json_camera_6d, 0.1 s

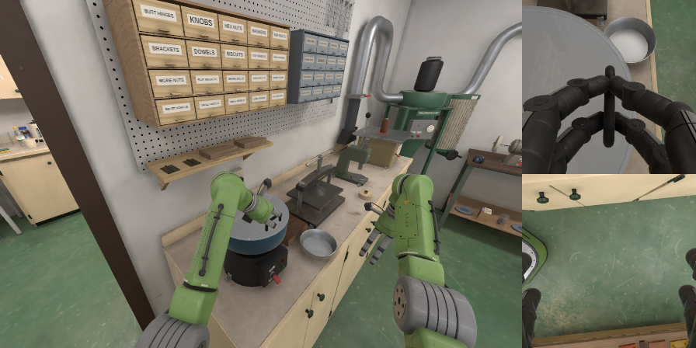R 407 248 695, -6 83 56, 75 -33 57, 126, tips 18 -74 147, 18 74 147, -18 74 147, -18 -74 147. L 38 147 667, 47 44 76, 71 32 -62, 0, tips 18 6 147, 18 -7 147, -18 -7 147, -18 7 147. Camera 729, 0 -89 -45
{"right": {"position": [0.407, 0.248, 0.695], "rotation": [-0.658, -0.455, 0.601, 0.751, -0.334, 0.569], "gripper": 0.126, "thumb": [0.018, -0.074, 0.147], "index": [0.018, 0.074, 0.147], "middle": [-0.018, 0.074, 0.147], "ring": [-0.018, -0.074, 0.147]}, "left": {"position": [0.038, 0.147, 0.667], "rotation": [0.520, -0.839, 0.164, 0.713, 0.320, -0.624], "gripper": 0.000, "thumb": [0.018, 0.006, 0.147], "index": [0.018, -0.007, 0.147], "middle": [-0.018, -0.007, 0.147], "ring": [-0.018, 0.007, 0.147]}}

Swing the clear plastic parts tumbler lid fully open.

{"right": {"position": [0.407, 0.247, 0.695], "rotation": [-0.658, -0.454, 0.601, 0.751, -0.335, 0.569], "gripper": 0.126, "thumb": [0.018, -0.074, 0.147], "index": [0.018, 0.074, 0.147], "middle": [-0.018, 0.074, 0.147], "ring": [-0.018, -0.074, 0.147]}, "left": {"position": [0.038, 0.145, 0.666], "rotation": [0.514, -0.842, 0.162, 0.713, 0.314, -0.627], "gripper": 0.000, "thumb": [0.018, -0.012, 0.137], "index": [0.018, 0.018, 0.133], "middle": [-0.018, 0.018, 0.132], "ring": [-0.018, -0.018, 0.132]}}
